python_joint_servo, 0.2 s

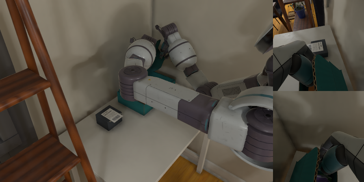R joints 66 7 10 84 -23 -110 82, 853 -423 247, 36 23 -90, -11 -95 -29, 0, tips 22 51 153, 30 69 154, 6 74 153. L joints 107 5 -91 68 67 -103 172, 843 -86 236, 37 -21 -91, 20 -93 30, 0, tips 22 -46 152, 30 -65 154, 6 -68 153. Torso joints 497. Base. Camera 7 776 999, 55 -60 -58, -74 -67 -1
right.servo_j([1.153, 0.125, 0.169, 1.471, -0.396, -1.916, 1.424])
right.gripper.move(0.000)
right.move_thumb(0.022, 0.051, 0.153)
right.move_index(0.030, 0.069, 0.154)
right.move_middle(0.006, 0.074, 0.153)
left.servo_j([1.863, 0.094, -1.594, 1.183, 1.169, -1.794, 2.995])
left.gripper.move(0.000)
left.move_thumb(0.022, -0.046, 0.152)
left.move_index(0.030, -0.065, 0.154)
left.move_middle(0.006, -0.068, 0.153)
torso.move(0.497)
base.move(0.000, 0.000, 0.000)

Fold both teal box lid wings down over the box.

right.servo_j([1.147, 0.121, 0.173, 1.477, -0.392, -1.910, 1.428])
right.move_thumb(0.026, 0.060, 0.150)
right.move_index(0.029, 0.062, 0.151)
right.move_middle(0.006, 0.072, 0.153)
left.servo_j([1.860, 0.099, -1.593, 1.194, 1.165, -1.787, 3.005])
left.move_thumb(0.025, -0.056, 0.149)
left.move_index(0.029, -0.062, 0.152)
left.move_middle(0.006, -0.065, 0.152)
